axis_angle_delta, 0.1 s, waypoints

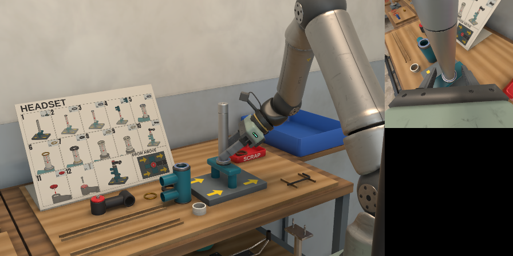R 589 -28 125, 44 64 -63, 83 -56 1, 62. Camera -395 664 581, 82 -49 -30, -52 -85 -3

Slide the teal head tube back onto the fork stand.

position: -0.1 0.0 3.9; rotation: -0.84 0.25 0.48 6.1
